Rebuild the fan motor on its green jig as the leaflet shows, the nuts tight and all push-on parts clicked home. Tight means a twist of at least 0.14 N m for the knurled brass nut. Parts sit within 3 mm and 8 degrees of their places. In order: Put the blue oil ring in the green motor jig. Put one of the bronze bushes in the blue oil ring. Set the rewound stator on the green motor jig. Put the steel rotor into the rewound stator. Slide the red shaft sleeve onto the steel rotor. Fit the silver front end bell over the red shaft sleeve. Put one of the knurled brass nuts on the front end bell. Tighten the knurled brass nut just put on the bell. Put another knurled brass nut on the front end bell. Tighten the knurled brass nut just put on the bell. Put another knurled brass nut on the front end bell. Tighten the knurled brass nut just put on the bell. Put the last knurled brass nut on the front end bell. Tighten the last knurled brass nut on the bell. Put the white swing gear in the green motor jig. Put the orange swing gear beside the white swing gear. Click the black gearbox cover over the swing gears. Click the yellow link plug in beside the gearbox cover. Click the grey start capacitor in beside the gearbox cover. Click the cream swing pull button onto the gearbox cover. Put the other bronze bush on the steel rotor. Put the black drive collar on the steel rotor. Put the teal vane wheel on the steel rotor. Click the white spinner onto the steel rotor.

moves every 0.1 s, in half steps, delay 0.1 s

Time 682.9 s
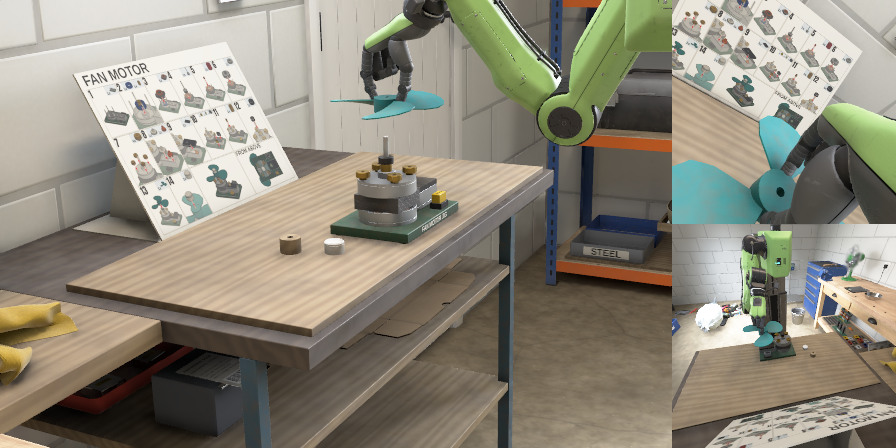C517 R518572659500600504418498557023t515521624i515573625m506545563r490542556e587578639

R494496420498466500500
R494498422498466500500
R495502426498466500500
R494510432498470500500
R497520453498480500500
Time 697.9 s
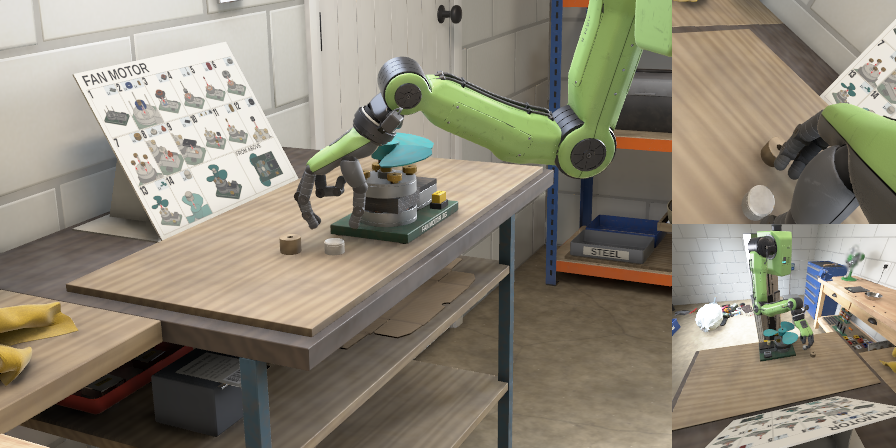C517 R496612611500600500402500521044t515518624i524576625m506577625r490540566e589586622

R500530498
R500514500
hold
hold
Rt500505500i500496500m500496500
Rt500506500i500495500m500495500
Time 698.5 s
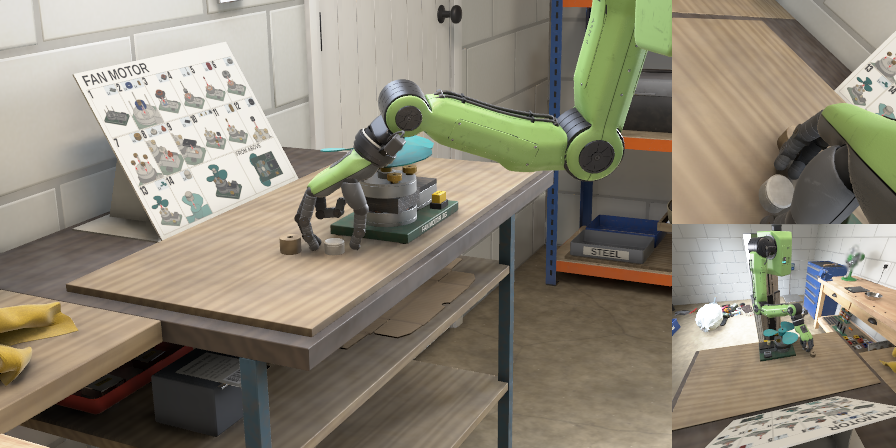C517 R496617611500600500402500519044t515518624i524576625m506577625r490540566e590587622

Rm500495500
Rt500504500i500495500m500495500
Rt500504500i500496500m500495500
Rt500504500i500496500m500495500
Rt500504500i500495500m500495500
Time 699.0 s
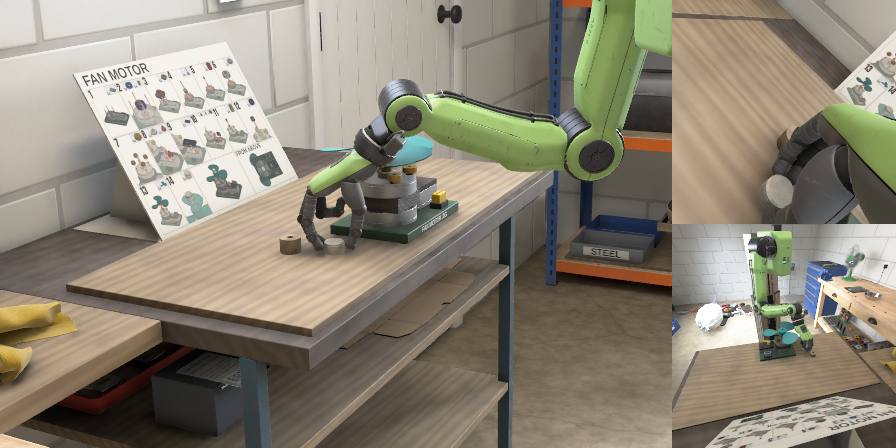C517 R496617611500600500402500519028t515525624i524568625m506568625r490540566e590587622

Rt500505500m500495500
Rt500501500i499500500m500499500
Rt501509497i499497499m500497498r500500499
Rt502517495i499493498m500493497r500500497
Rt502522493i499490497m500490496
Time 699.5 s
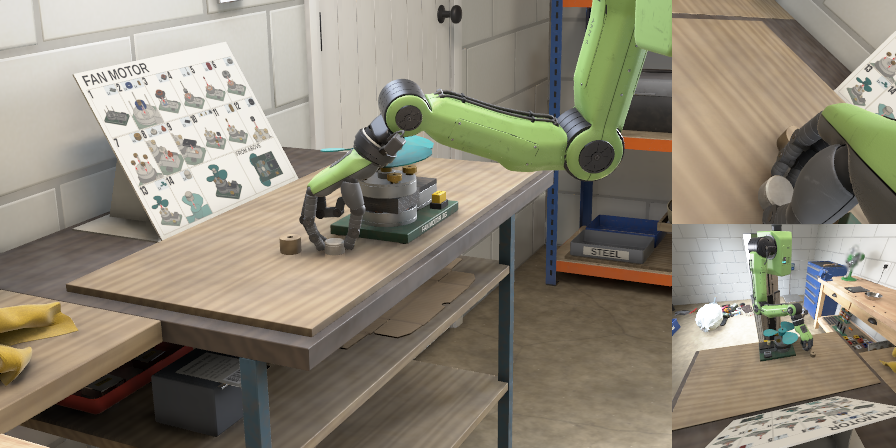C517 R496617611500600500402500519023t515528624i523567625m506566625r490540566e590586622

Rt501520494r500500497
Rt501520494i498489497m500490496r500500497
Rr500500497
Rr500500497
hold
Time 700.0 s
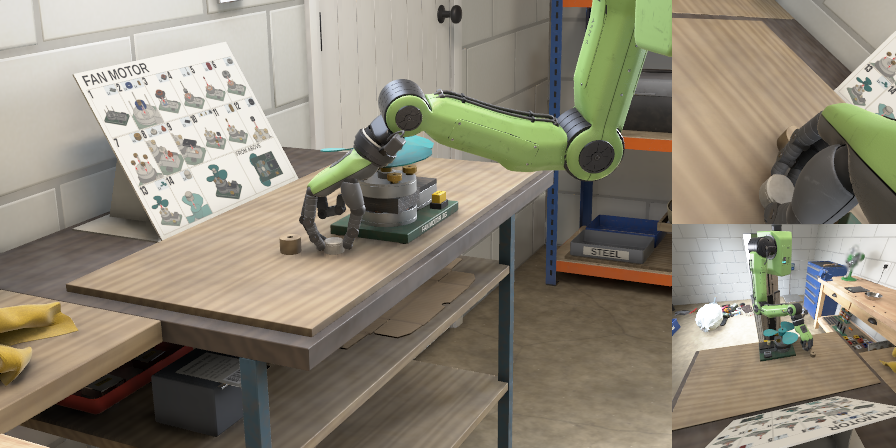C517 R496617611500600500402500519022t515529624i523566625m506565625r490541561e590586622

R500496498r500501497
R500474498500502500500
R500446500500504500500
R500422500500506500500r500501498
R500408500500506500500
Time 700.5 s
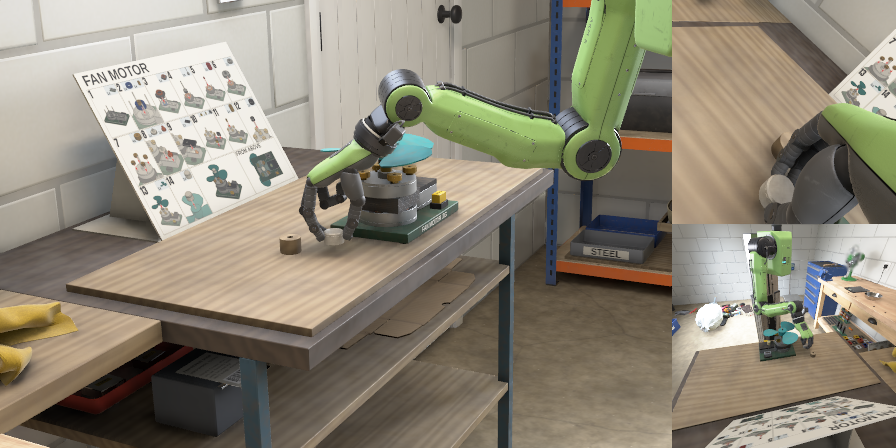C517 R496610611500600500402500521022t515529624i523566625m506565625r490542557e587586622

R498400500502506500500
R499398496
R493406481500496498500
R487416464500488498500
R483436451500480500500
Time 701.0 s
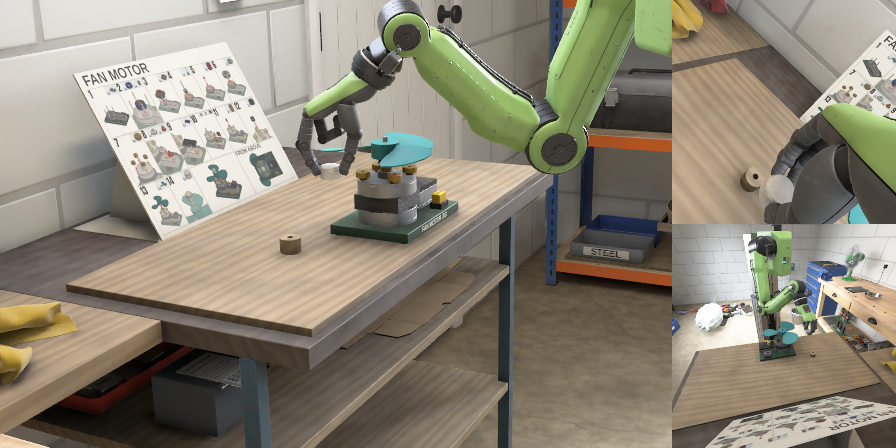C517 R495584608499600500402499522022t515529624i523566625m506565625r490542556e572582618

R482454447500478500500
R483470453498480498500
R485480463498484500500
R493490479500490500500
hold
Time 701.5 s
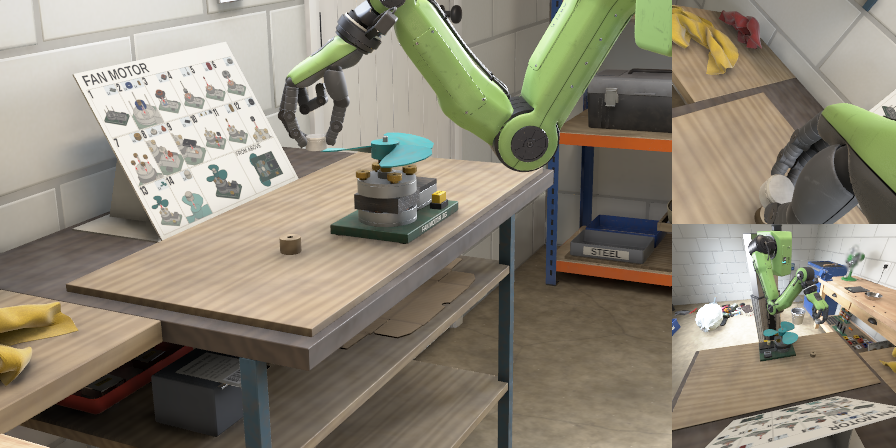C517 R491575597500600500400500505022t515529624i523566625m506565625r490542556e563579608

hold
R500500498
hold
hold
R500500500 B499500496
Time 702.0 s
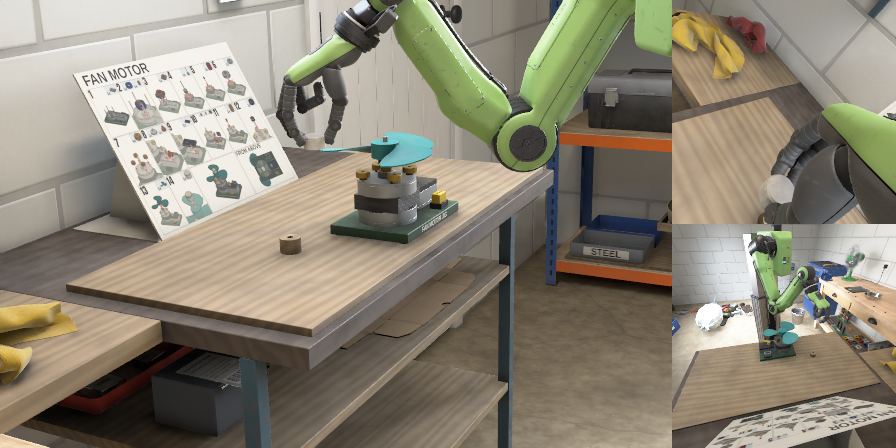C517 R491574596500600500400500504022t515529624i523566625m506565625r490542556e563579608

B496500483
B492500465
R504498503 B489501449
B487501438
R504498503 B486501435
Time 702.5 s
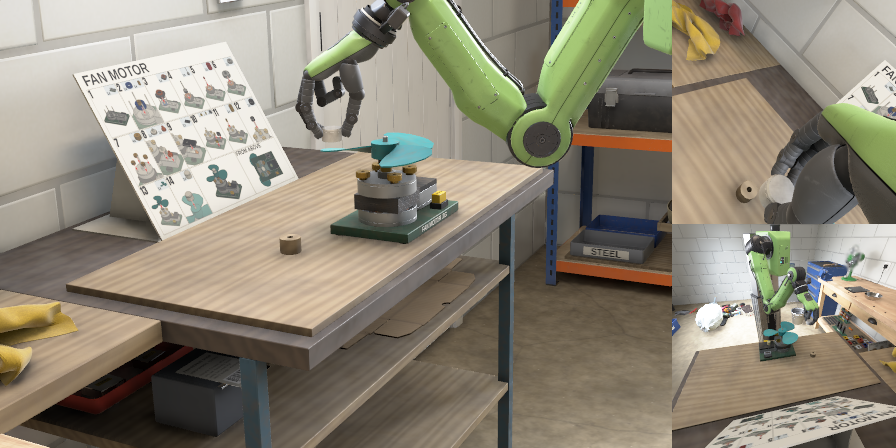C517 R501574615500600500402500518022t515529624i523566625m506565625r490542556e574579617

B486501438
B488501446
B491500459
R498500500 B495500477
hold
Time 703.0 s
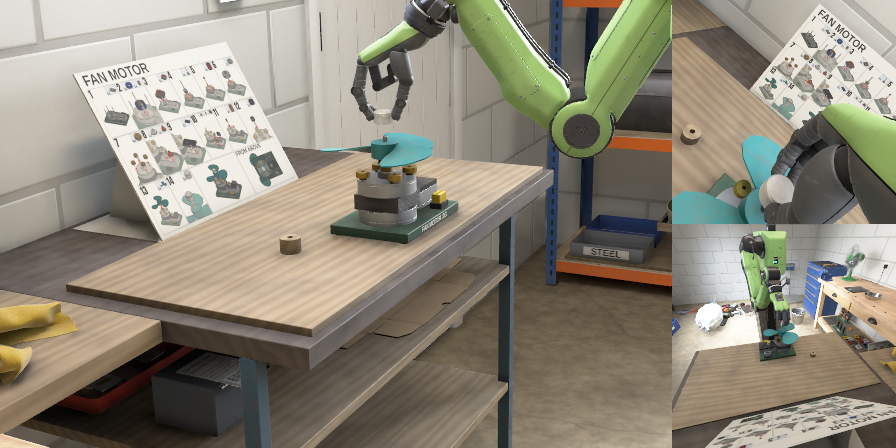C517 R517574636500600500406500534022t515529624i523566625m506565625r490542556e589579625

R494502497
hold
hold
hold
R502510500
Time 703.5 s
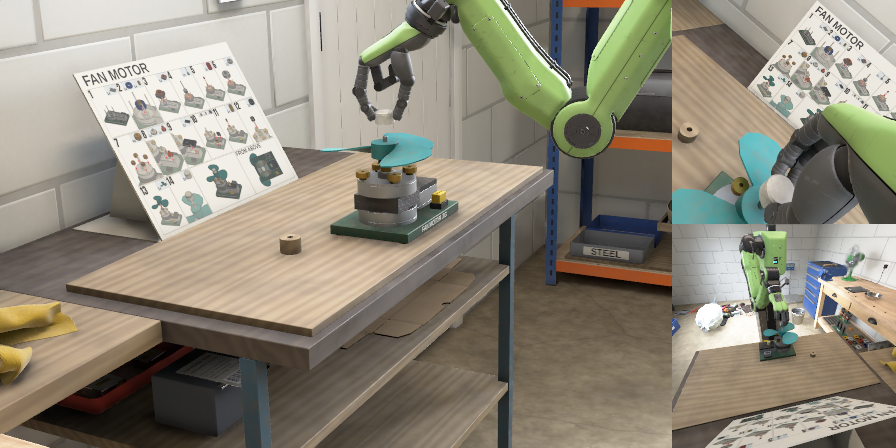C517 R517574636500600500406500535022t515529624i523566625m506565625r490542556e590579625

R500520500
R500520502
R502514502
R502508500
hold
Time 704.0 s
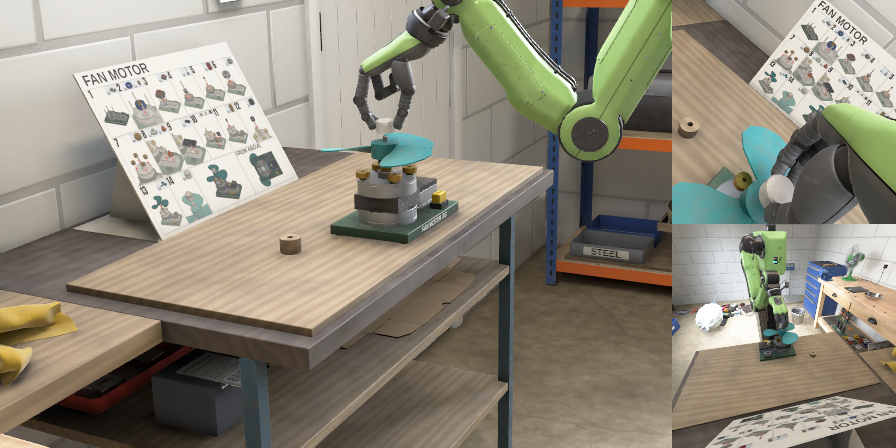C517 R517578636500600500406500535022t515529624i523566625m506565625r490542556e592581625

hold
Rt503520494i499489497r499501500
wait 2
R498502498
R498504498
R500506500
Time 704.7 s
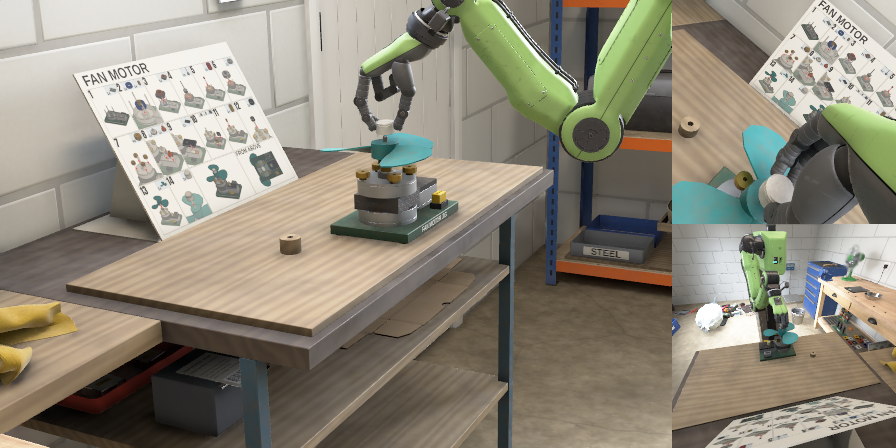C517 R517579636500600500406500535021t516529624i524566625m506565625r489543556e593581625

R500506500
R500506500
R500506498
R500506498
R500508500
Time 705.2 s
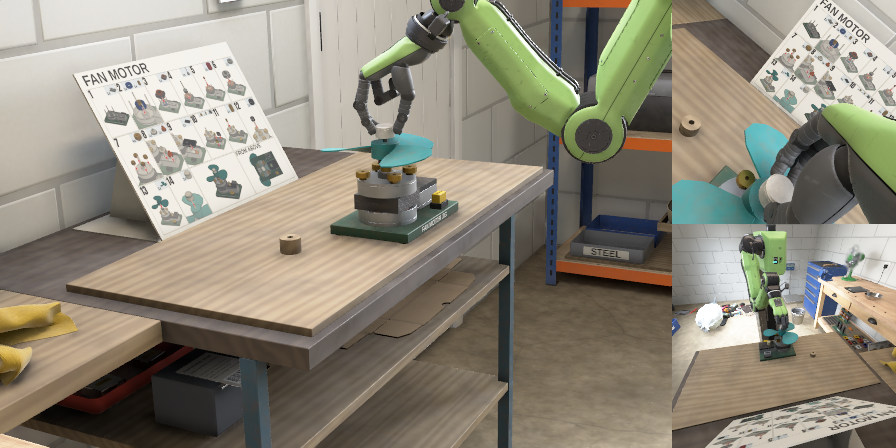C517 R517580636500600500406500535021t515529624i524566625m506565625r489543556e594581624

R500506500500500500500
R500502500
hold
hold
R500504500t503529488i498485495m499486494
R500506500t504533486i497483494m499485493
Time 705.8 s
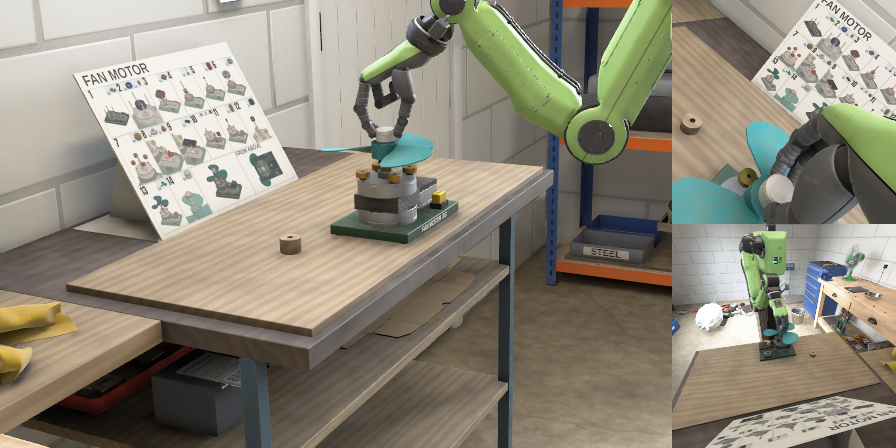C517 R517581636500600500406500535021t515529624i524566625m506565625r489543556e594581624

R500508500t504533486m499484493
R500510500i497482494
R500512500
R500516500
R500518502
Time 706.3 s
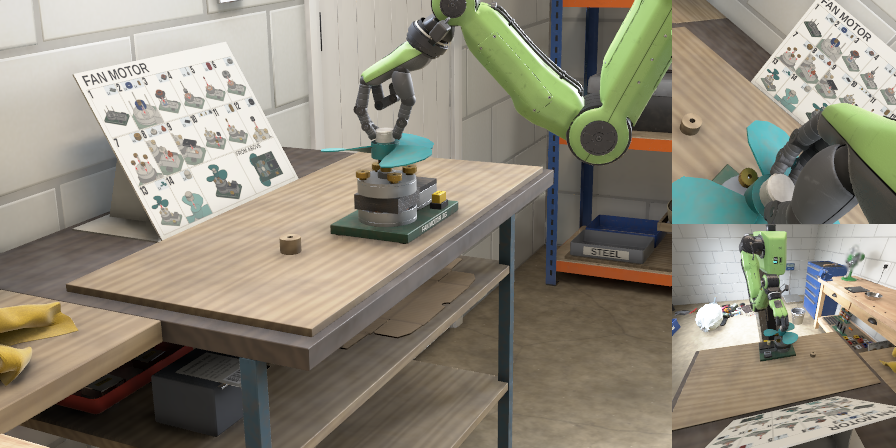C517 R517582636499600500406499534020t516530624i525566625m505565625r489543556e595582624

R500518502
R500518500
hold
hold
R500512500
R500506502t502525491i497486496m500488496
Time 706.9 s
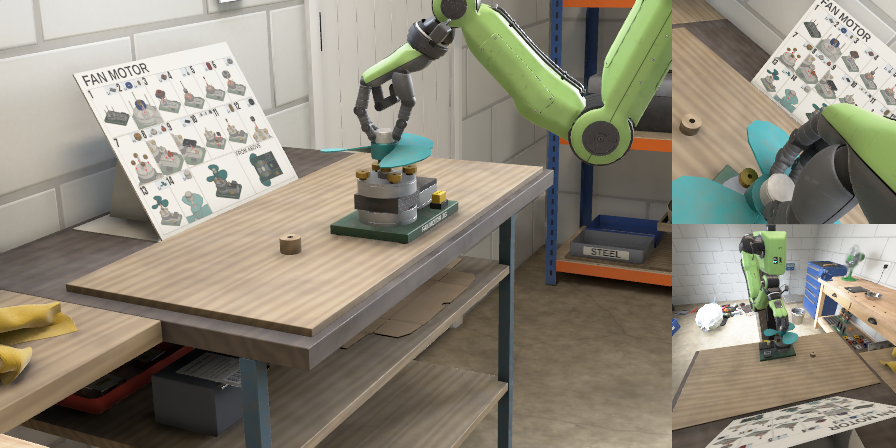C517 R517582636498600500406499535020t516530624i525565625m505565624r489543556e595582624

R500506502t501509498i499495499m500496499
Rt500499500i500501500m500501500
Rt500498500i501502500m500502500
Rt500498500i500503500m500503500
R500504500t500497500i500504500m500504500
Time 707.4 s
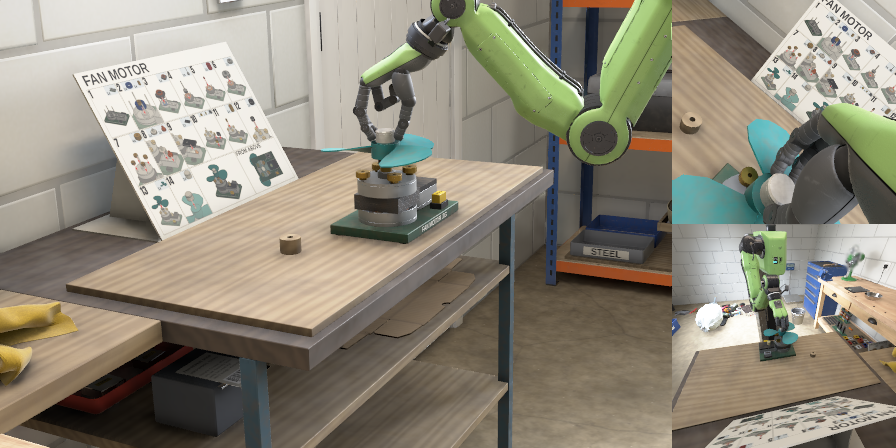C517 R517583636500600500406500535026t515527624i525568625m505567625r489543556e595582624

Rt500491500i499507500m500508500r500498504
Rt500493500i499505500m501507500r500499505
Rm501504500r501499505
Rr501499505
Rr500499505
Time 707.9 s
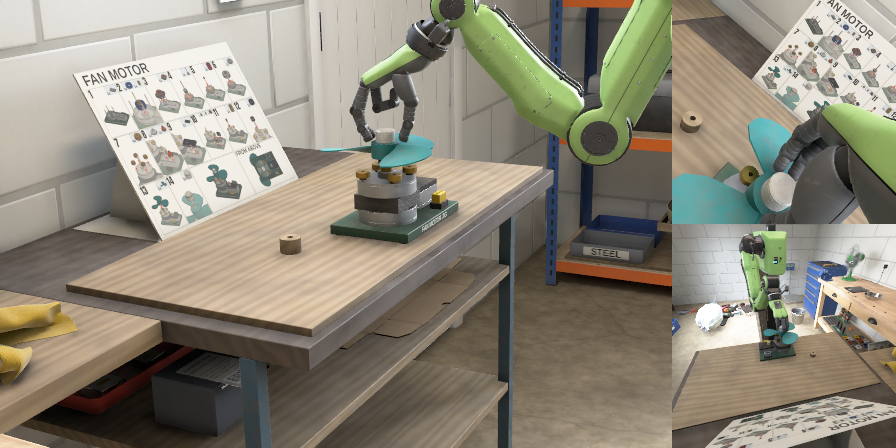C517 R517583636500600500406500535040t515519624i524574625m506575625r490541562e595582624

Rr500499504
hold
hold
R502474500500502500500
R505448505500504500500t500495500i500505500m500504500
R520434517502512502500t500487500i500513500m500513500
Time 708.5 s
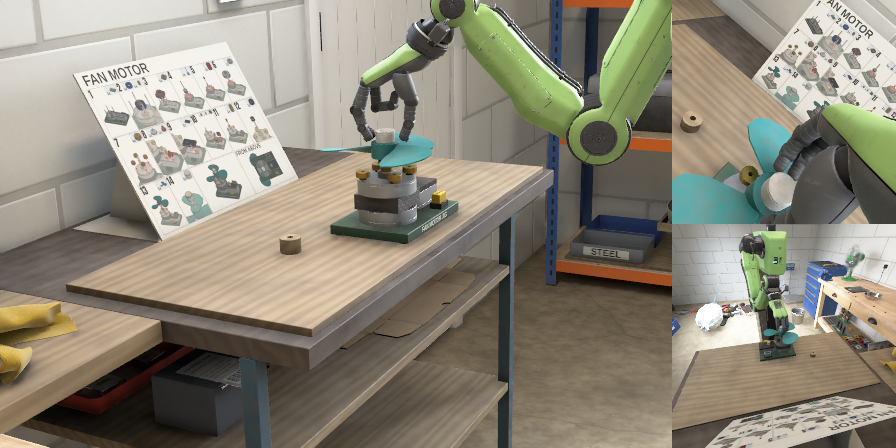C517 R517581636500600499406500535040t515519624i524574625m506575625r490540566e594581624

R536438532503520505500t500485500i500515500m500515500
R550450544506524511500i500511500
R557464549508526515500
R557474547510524516500t500498500
R552478544510522514500
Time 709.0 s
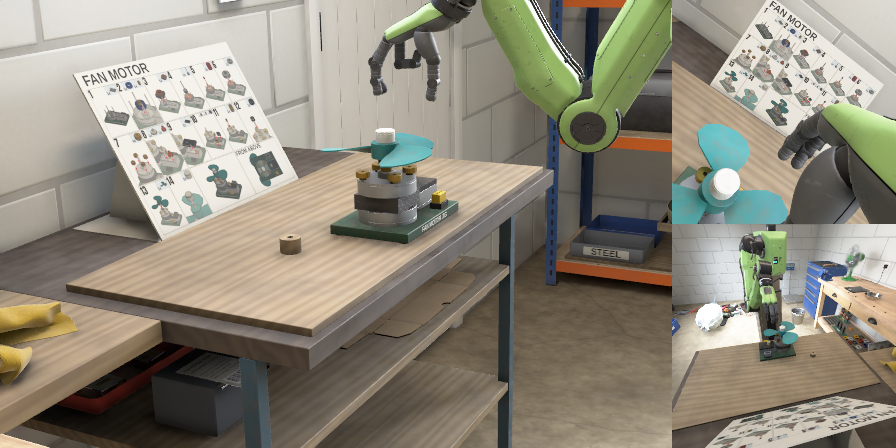C517 R528566646491599505415489552072t515504624i524590625m506590625r490540566e599579639

R543484537509518509500
R532488527507514507500
R518492515
hold
R500500500500500500500
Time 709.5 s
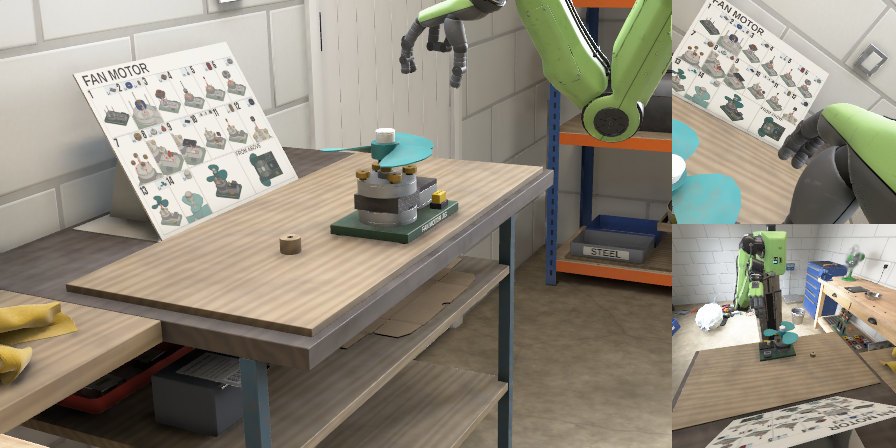C517 R536563654484598512423480561072t515503624i524591625m506590625r490540566e606578647

hold
hold
R500500500
hold
hold
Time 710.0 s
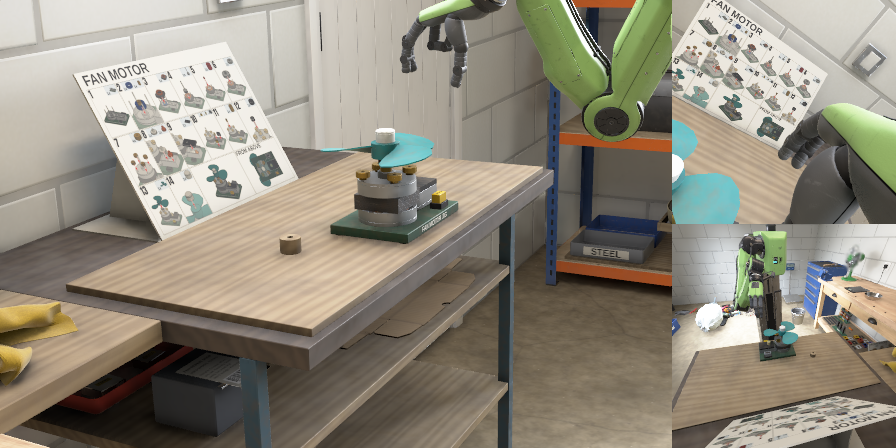C517 R536563654484598512423480561072t515503624i524591625m506590625r490540566e606578647

hold
hold
hold
hold
hold
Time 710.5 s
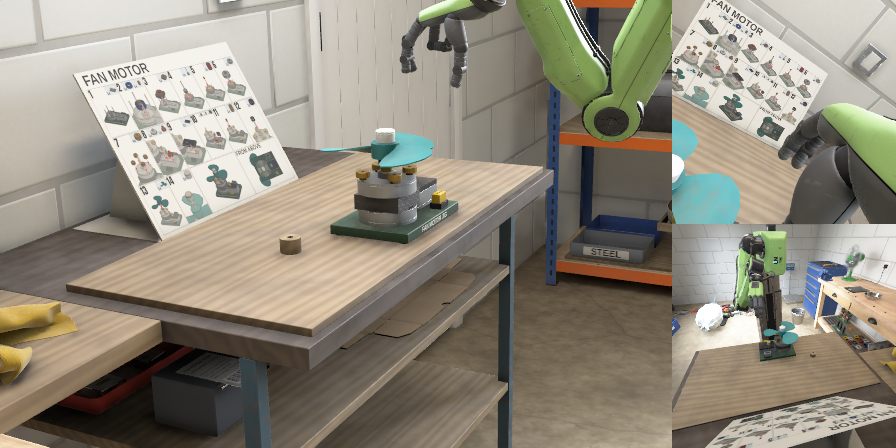C517 R536563654484598512423480561072t515503624i524591625m506590625r490540566e606578647

hold
hold
hold
hold
hold
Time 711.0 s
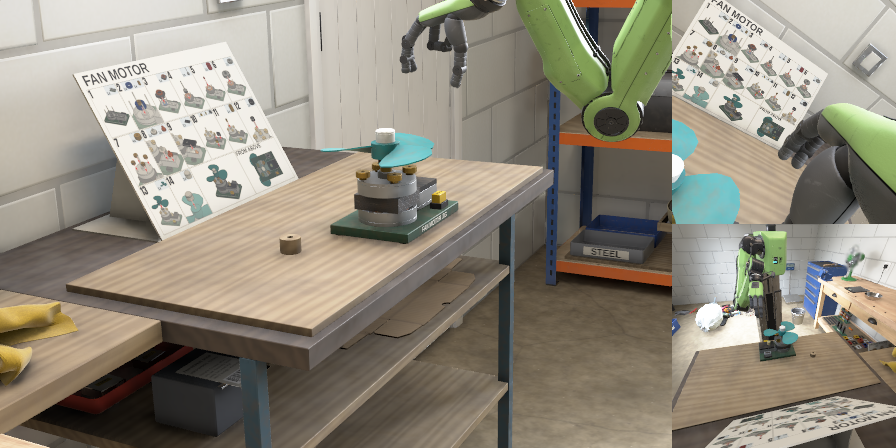C517 R536563654484598512423480561072t515503624i524591625m506590625r490540566e606578647

done
